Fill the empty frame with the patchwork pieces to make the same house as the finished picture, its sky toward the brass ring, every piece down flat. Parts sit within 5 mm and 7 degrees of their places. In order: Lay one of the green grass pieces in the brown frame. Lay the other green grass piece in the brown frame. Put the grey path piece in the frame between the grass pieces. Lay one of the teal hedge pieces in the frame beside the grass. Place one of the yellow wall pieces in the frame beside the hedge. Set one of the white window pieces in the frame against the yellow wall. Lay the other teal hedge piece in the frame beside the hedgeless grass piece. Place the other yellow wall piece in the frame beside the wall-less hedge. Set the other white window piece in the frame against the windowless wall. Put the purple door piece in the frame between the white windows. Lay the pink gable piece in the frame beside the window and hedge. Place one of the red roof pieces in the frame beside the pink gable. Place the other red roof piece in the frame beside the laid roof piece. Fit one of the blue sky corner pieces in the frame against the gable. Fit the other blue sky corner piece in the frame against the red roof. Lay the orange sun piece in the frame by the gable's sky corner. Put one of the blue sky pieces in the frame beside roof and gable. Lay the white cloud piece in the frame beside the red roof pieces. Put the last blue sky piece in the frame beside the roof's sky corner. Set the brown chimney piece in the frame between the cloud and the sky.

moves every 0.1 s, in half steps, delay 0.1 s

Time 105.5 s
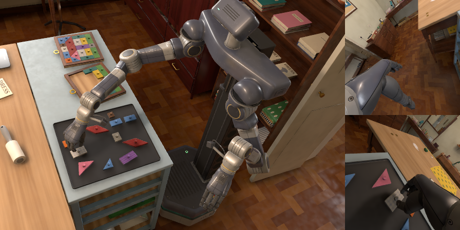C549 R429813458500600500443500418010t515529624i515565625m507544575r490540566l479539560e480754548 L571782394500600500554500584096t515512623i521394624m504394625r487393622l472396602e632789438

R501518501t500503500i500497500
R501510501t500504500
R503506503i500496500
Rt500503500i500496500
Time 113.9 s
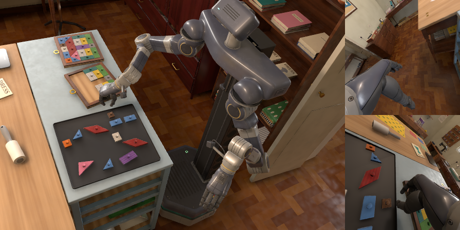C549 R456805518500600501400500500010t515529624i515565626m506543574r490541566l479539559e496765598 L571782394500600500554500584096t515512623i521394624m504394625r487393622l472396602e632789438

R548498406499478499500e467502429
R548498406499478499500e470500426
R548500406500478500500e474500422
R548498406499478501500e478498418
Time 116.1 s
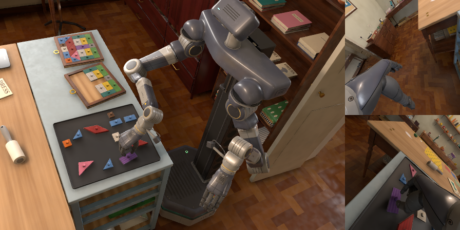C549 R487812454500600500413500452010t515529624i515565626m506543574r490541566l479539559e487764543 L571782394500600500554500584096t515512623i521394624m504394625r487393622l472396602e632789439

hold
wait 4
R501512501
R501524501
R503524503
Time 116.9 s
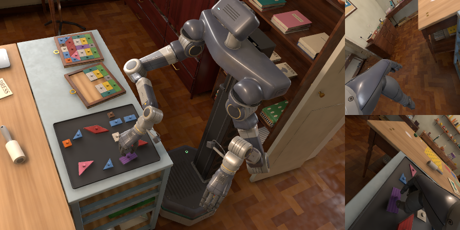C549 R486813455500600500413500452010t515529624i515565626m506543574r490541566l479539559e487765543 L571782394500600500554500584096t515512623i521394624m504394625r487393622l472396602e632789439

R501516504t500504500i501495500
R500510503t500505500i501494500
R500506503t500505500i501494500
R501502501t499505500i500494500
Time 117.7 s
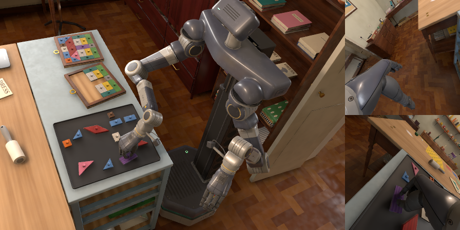C549 R487817454499600500413500452003t515532625i516558627m506544574r490541566l479539559e488767544 L571782394500600500554500584096t515512623i521394624m504394625r487393622l472396602e632789439

R501484507i501492497
R496468513m500500497r500500497
R491458523m500500497r500500497l500500498
R478456544t501508498m500500497r500500497l500500498
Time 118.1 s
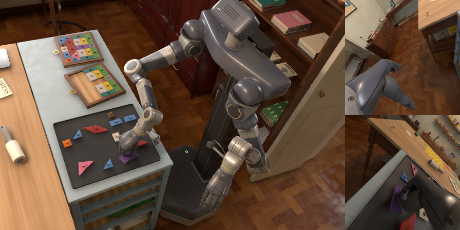C549 R486814456500600500413500451002t515534624i516558626m506544571r490541563l479539556e487765545 L571782394500600500554500584096t515512623i521394624m504394625r487393622l472396602e632789438

R467460566e482486565
R460472584m500500497r500500497l500501498e485490585
R457486593500502500500e495498598
R455494597e505500602
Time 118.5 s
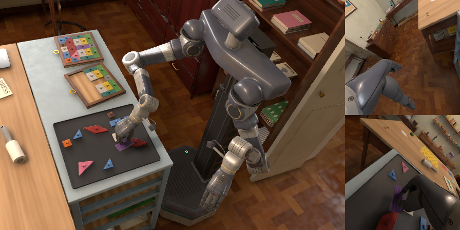C549 R480806468500600500413500452002t515534624i516558626m506544568r490540560l479539554e483763558 L571782394500600500554500584096t515512623i521394624m504394625r487393622l472396602e632789438

R455498597m500501498r499501499l500501499e515498603
R457498599500502500500e523496603
R457498599e530494599
R457500599501502499500r500501499e536492597
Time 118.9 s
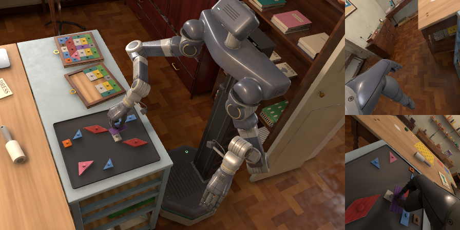C549 R470805489500600500412499453003t515534624i516558626m506545565r490541558l478541553e487763581 L571782394500600500554500584096t515512623i521394624m504394625r487393622l472396602e632789438

R457500599e542488591
R458500597e546484587
R459498599500502500500e550482580
R459498599e553480574
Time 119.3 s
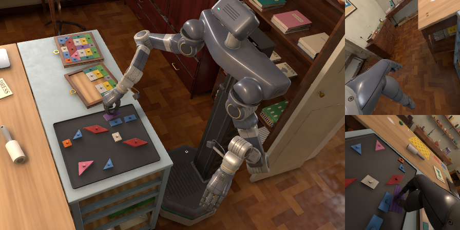C549 R460806511500600500411500453003t515534624i516558626m506545565r490542557l478541552e496761601 L571782394500600500554500584096t515512623i521394624m504394625r487393622l472396602e632789438

R459498599500502500500e553478566
R459500599e553476560
R462500599e553476551
R462498599500502500500e549476544
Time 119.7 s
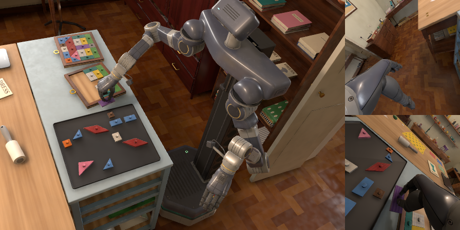C549 R451805532500600500411500455003t515534624i516558626m506545565r490542557l478541552e508756616 L571782394500600500554500584096t515512623i521394624m504394625r487393622l472396602e632789438

R462498599e545476537
R464500600501502501500e542478532
R465500599e537478526
R468504590500502500500e530486519
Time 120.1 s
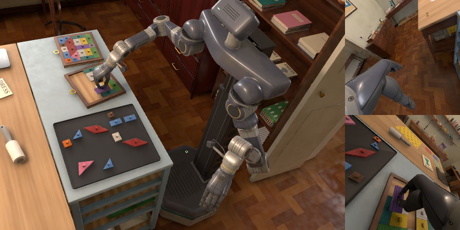C549 R443805554500600500410500456003t515534624i516558626m506545565r490542557l478541552e518751625 L571782394500600500554500584096t515512623i521394624m504394625r487393622l472396602e632789438

R472506580e523494512
R480510562e515498507
R487512544
R493512524
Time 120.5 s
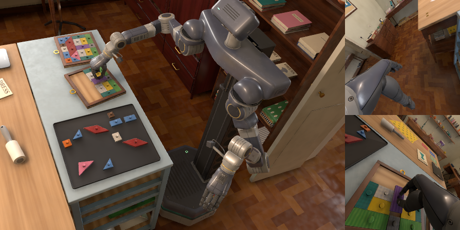C549 R436807572500600500410500456003t515534624i516558626m506545565r490542557l478541552e523749628 L571782395500600500554500584096t515512623i521394624m504394625r487393622l472396602e632789438

R497510511
hold
hold
hold
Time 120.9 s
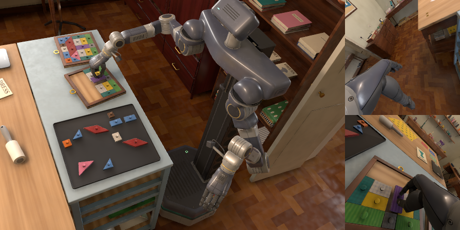C549 R435810575500600500410500456003t515534624i516558626m506545565r490542557l478541552e524750628 L571782394500600500554500584096t515512623i521394624m504394625r487393622l472396602e632789438

hold
hold
R503498497
hold
hold
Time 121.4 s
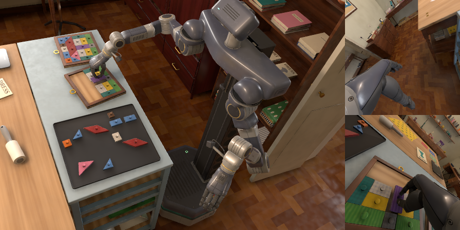C549 R435809575500600500410500456003t515534624i516558626m506545565r490542557l478541552e524750628 L571782394500600500554500584096t515512623i521394624m504394625r487393622l472396602e632789438

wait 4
R501506499500502500500
R503516497
R503516497
R503510500
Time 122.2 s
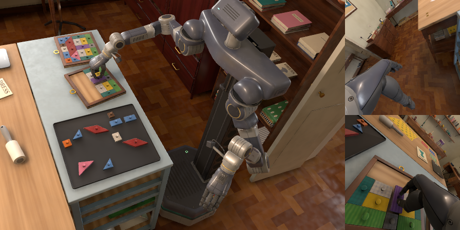C549 R435811574500600500410500457003t515534624i516558626m506545565r490542557l478541552e524751627 L571782394500600500554500584096t515512623i521394624m504394625r487393622l472396602e632789438

R501508501
R501510501
R503510500
R503508500
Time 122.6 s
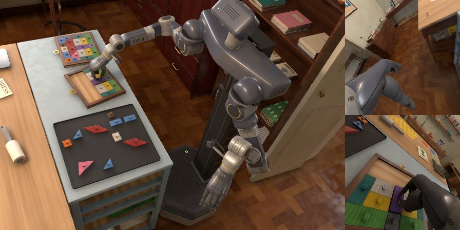C549 R435814574500600500410500457003t515534624i516558626m506545565r490542557l478541552e524752627 L571782394500600500554500584096t515512623i521394624m504394625r487393622l472396602e632789438

R506504503
R507502504
R506500503
hold
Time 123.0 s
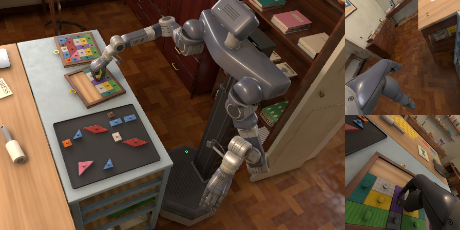C549 R436815575500600500410500457003t515534624i516558626m506545565r490542557l478541552e525753627 L571782394500600500554500584096t515512623i521394624m504394625r487393622l472396602e632789438

hold
Rt501504499i501496499
R503498500t500499500i500499500
Rt500498500i500501500
R503496500t500497500i500503500
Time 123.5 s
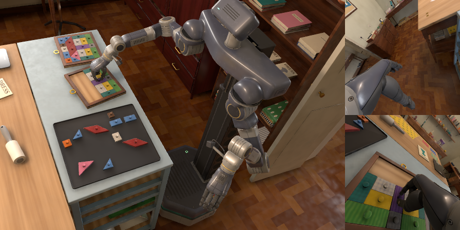C549 R436815575500600500410500457004t515533624i516559626m506545565r490542557l478541552e525753627 L571782394500600500554500584096t515512623i521394624m504394625r487393622l472396602e632789438

R503490500t500496500i499504500
R503480497i499506499m500500502r500500502l500500502
R502470484i499504499m500498504
R502464467m500500503r500497504l501497503e483480500
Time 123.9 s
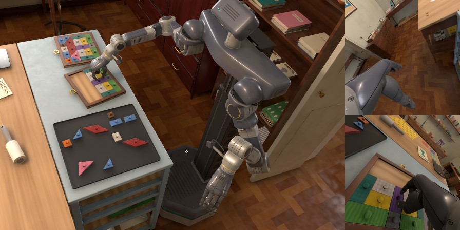C549 R436813574500600500410500457010t515529624i515564625m506545566r490542559l478541553e525752627 L571782395500600500554500584096t515512623i521394624m504394625r487393622l472396602e632789438

R502464442m500498504r500497504l501498503e468480493
R504472418m500499504l501499503e456490484
R502482402m500499504r500500502e445502473
R504490395r500500502l500500502e438506463
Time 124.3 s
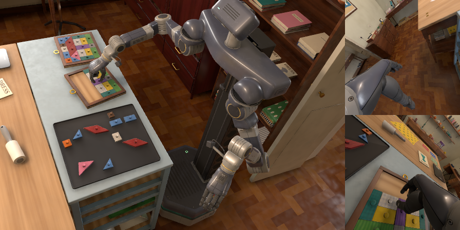C549 R436806560500600500410500457010t515529624i515566625m507543571r490539563l479539557e519749626 L571782394500600500554500584096t515512623i521394624m504394625r487393622l472396602e631789438

R505496391500498500500i500499500m500500502e435512454
R505498388m500501502r500501502l500500502e434512447
R504498390e433510440
R504498390e434508433
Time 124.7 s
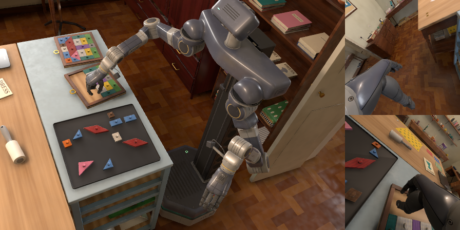C549 R437805536500600500410500456010t515529624i515565625m507543574r490540565l479539559e504751616 L571782394500600500554500584096t515512623i521394624m504394625r487393622l472396602e631789438

R504498390e438508426
R504500393499498501500e444508420
R504500393e448504416
R505498391e451500410
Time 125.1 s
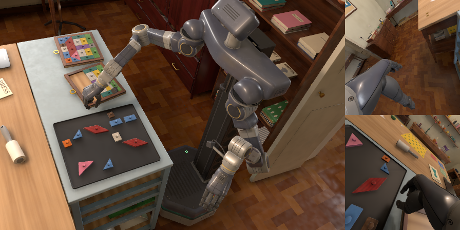C549 R437806512500600500410500456010t515529624i515565625m507544574r490540566l479539560e491753600 L571782394500600500554500584096t515512623i521394624m504394625r487393622l472396602e631789438

R504498390e457498405
R502498391e464498401
R504498393500498500500e471494396
R504498393e480492397
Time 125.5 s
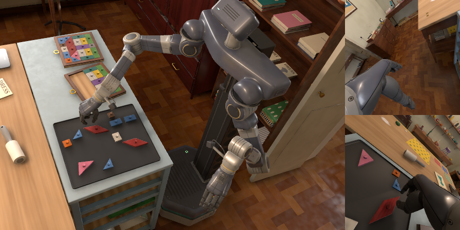C549 R437806487500600500410500455010t515529624i515565625m507544574r490540566l479539560e481752579 L571782394500600500554500584096t515512623i521394624m504394625r487393622l472396602e632789438

R504498393e488492394
R504498393e497490391
R504498393e505488388
R504500393500498503500e515488387
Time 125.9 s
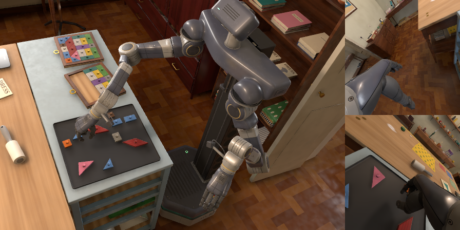C549 R438805463501600500411501455010t515529624i515565625m507544574r490540566l479539560e478750556 L571782394500600500554500584096t515512623i521394624m504394625r487393622l472396602e632789439

R504506401e525492397
R502512417e531496406
R501518441e530500428
R502522462
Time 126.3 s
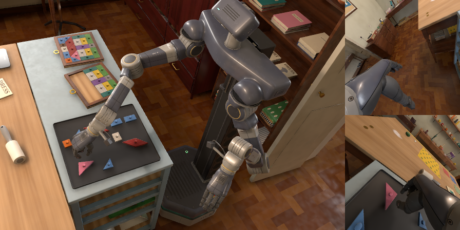C549 R438808443500600501411501454010t515529624i515565625m507544574r490540566l479539560e483748533 L571782394500600500554500584096t515512623i521394624m504394625r487393622l472396602e632789438

R502520482
R500514494
hold
hold
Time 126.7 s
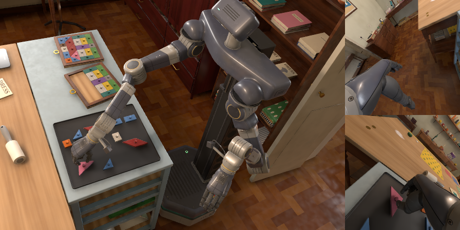C549 R438812438500600501411500454010t515529624i515565625m507544574r490540566l479539560e487749525 L571782394500600500554500584096t515512623i521394624m504394625r487393622l472396602e632789438

hold
R501500504
hold
R500500506
R500500506
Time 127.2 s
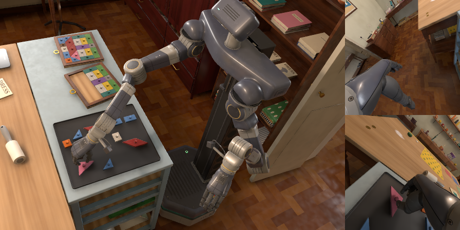C549 R438812438500600500411500454010t515529624i515565625m507544574r490540566l479539560e487749525 L571782394500600500554500584096t515512623i521394624m504394625r487393622l472396602e632789438

hold
hold
R501498504
hold
hold
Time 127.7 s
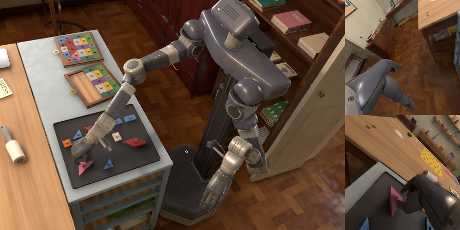C549 R438812439500600500411500454010t515529624i515565625m507544574r490540566l479539560e487749526 L571782394500600500554500584096t515512623i521394624m504394625r487393622l472396602e632789438

hold
hold
hold
R501496501
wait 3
R501512501
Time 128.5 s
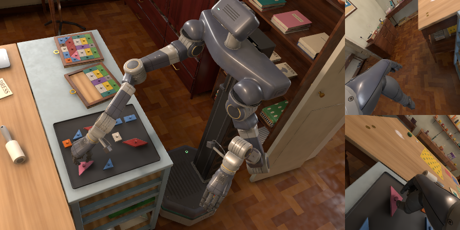C549 R438812439500600500411500454010t515529624i515565625m507544574r490540566l479539560e487749526 L571782394500600500554500584096t515512623i521394624m504394625r487393622l472396602e632789438

R501522501
R503522503
R503516503t500504500i500497500
R501510501t500505500i500496500
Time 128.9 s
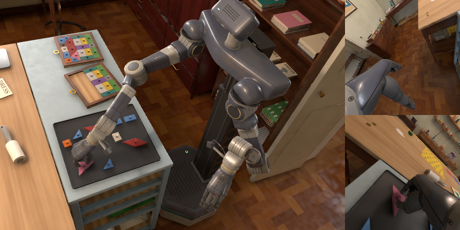C549 R438816439500600500411500454010t515529624i515565625m507544574r490540566l479539560e488751525 L571782394500600500554500584096t515512623i521394624m504394625r487393622l472396602e632789438

R501506501t500505500i500496500
Rt500505500i500496500
Rt500505500i500496500
Rt500501500i500499500
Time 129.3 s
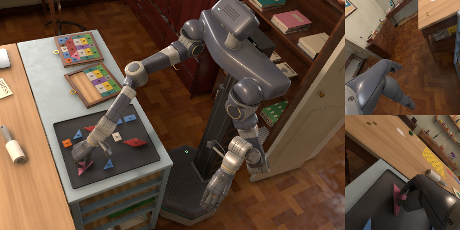C549 R438817438500600500411500454003t515534625i515561626m507544574r490540566l479539560e489752524 L571782394500600500554500584096t515512623i521394624m504394625r487393622l472396602e632789438

R501498504t501504498i501495498m500500499r500500499l500500499
R501492504t501507497i501493497m500500497r500500497l501500497
R500482506500498500500
R501468513500496500500t501508498m500500497r500500497l501501497
R501458524499494499500m500500497r500500497l501500497
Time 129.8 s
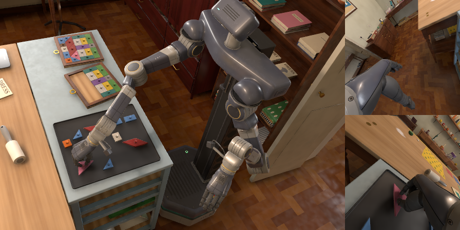C549 R438816439500600501411500454002t515535624i516559625m507544572r490540563l479539557e488751525 L571782394500600500554500584096t515512623i521394624m504394625r487393622l472396602e632789438

R498456547499488499500m500500497l500500498e467488563
R498460569500480500500m500500497r500500497l500501498e464492592
R498472592500474500500e468502610
R498484600500470500500i501493498m500500497r500501498l500501498e479510619
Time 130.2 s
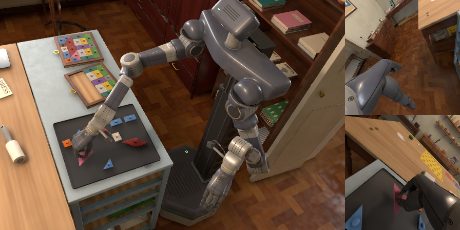C549 R438807448500600500416500446001t515535624i516560625m507544568r490540560l479539554e481749539 L571782394500600500554500584096t515512623i521394624m504394625r487393622l472396602e632789438

R498494603500468500500e490514616
R499498605501468499500e502514610
R499498605500468497500t500507498m500501498r500501499l500501499e510512605
R498500603499468499500e517510598
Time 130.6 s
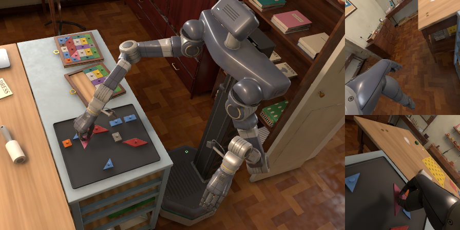C549 R437805470499600500431500428001t515535624i516560625m507544566r490541558l479540552e479752564 L571782394500600500554500584096t515512623i521394624m504394625r487393622l472396602e632789438

R498500603500470500500
R498500603501470499500
R498500603501468499500
R496500602500468500500
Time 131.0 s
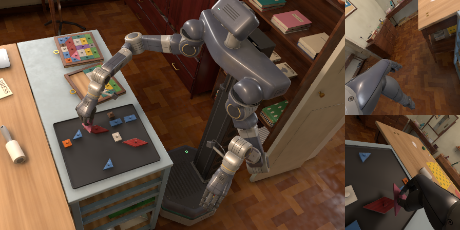C549 R437805492500600500449500414002t515535624i516560625m507545564r490541557l478541552e484754585 L571782394500600500554500584096t515512623i521394624m504394625r487393622l472396602e632789439

R498498603500468500500e532506558
R498498603500468500500e531502551
R498500603500468500500e529504541
R498500603501468499500e527506533
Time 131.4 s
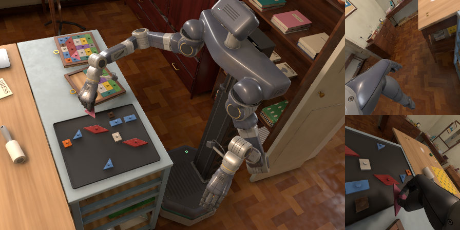C549 R436805515500600499471499404002t515535624i516560625m507545564r490541557l478541552e492757599 L571782394500600500554500584096t515512623i521394624m504394625r487393622l472396602e632789438

R496500602503468500500e521500527
R498500600501470501500e515494524
R498502592500472500500e511494517
R498506581500474500500e504494510
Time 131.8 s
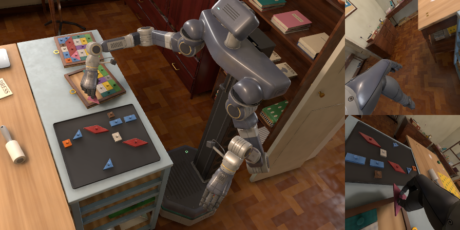C549 R435805537500600500494500400002t515535624i516560625m507545564r490541557l478541552e497757606 L571782394500600500554500584096t515512623i521394624m504394625r487393622l472396602e631789438

R499510562501480499500
R501514544501486499500
R500512525501492501500
R503510511501496501500
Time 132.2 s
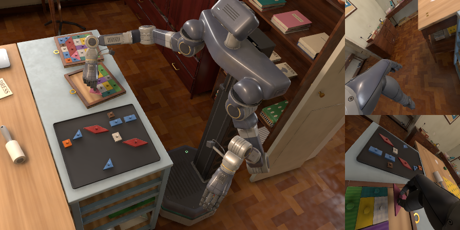C549 R434808551500600499509499400002t515535624i516560625m507545564r490541557l478541552e498756607 L571782394500600500554500584096t515512623i521394624m504394625r487393622l472396602e632789438

R503506503
hold
hold
hold
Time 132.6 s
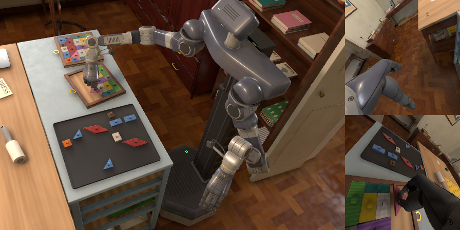C549 R434809553500600500511500401002t515535624i516560625m507545564r490541557l478541552e498757607 L571782394500600500554500584096t515512623i521394624m504394625r487393622l472396602e632789438

hold
hold
R501498499
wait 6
R504508501
R506518503
R504520504
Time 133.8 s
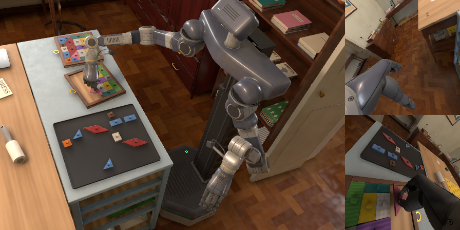C549 R434810552500600500511500401002t515535624i516560625m507545564r490541557l478541552e498757607 L571782394500600500554500584096t515512623i521394624m504394625r487393622l472396602e632789438

R503518503
R501514501
R503510500
R506506500
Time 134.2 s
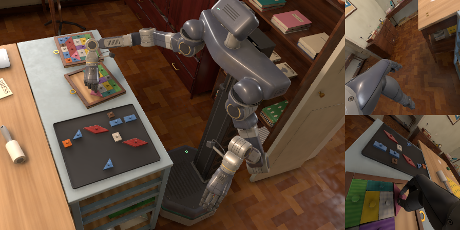C549 R435814553500600500511500401002t515535624i516560625m507545564r490541557l478541552e499759606 L571782394500600500554500584096t515512623i521394624m504394625r487393622l472396602e632789438

R507502501
R507500501
hold
Rt502507498r499501500
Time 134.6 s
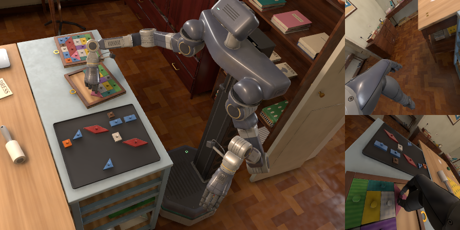C549 R435815553500600500511500401002t514535624i516560625m507545564r490541557l478541552e500760607 L571782394500600500554500584096t515512623i521394624m504394625r487393622l472396602e632789438

hold
hold
Rt501503499i501497499
R501498501t499500500i500499500r501500500
Rt500499500i500502500
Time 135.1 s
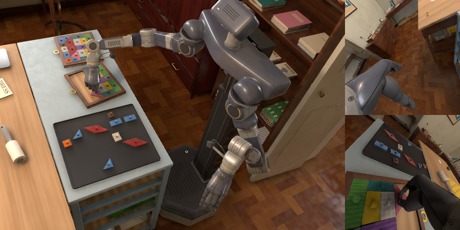C549 R436815553500600500511500401002t515535624i516560625m507545564r490542557l478541552e500760607 L571782394500600500554500584096t515512623i521394624m504394625r487393622l472396602e632789438

R503496500t500497500i500503500
R503490500t500496500i500503500
R503480497t500496500m500500501r500499500
R507470487500502500500m500498504r500498503l500499504e499484507
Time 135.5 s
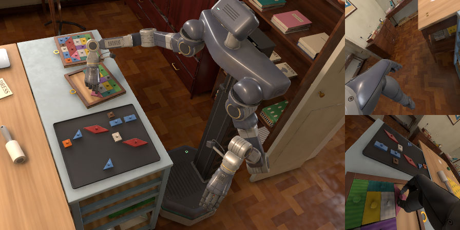C549 R436815553500600500511500401007t514532624i516563625m507545564r491542558l478541552e500760607 L571782394500600500554500584096t515512623i521394624m504394625r487393622l472396602e632789438

R516464473500504500500t501498500m500499504r500498504l500499503
R527466451500508500500m500498505r499499506
R536472431500514500500m499498504l501498503
R545482417500516500500i499501500m499499504r500501503e504506501
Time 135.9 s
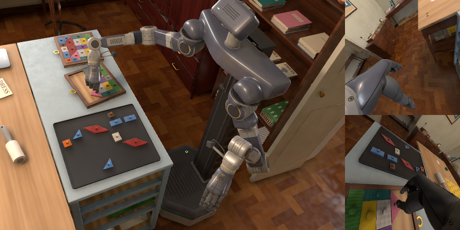C549 R439808547500600500508500400009t515529624i516564625m507543568r490540562l478540555e500758609 L571782394500600500554500584096t515512623i521394624m504394625r487393622l472396602e631789439

R552490410499516499500r500500502l501499503e501506499
R557494407499516499500l500500502e500510494
R560498410499518501500m500501502r500500501e497510489
R562498411499518501500l500500501e492508486
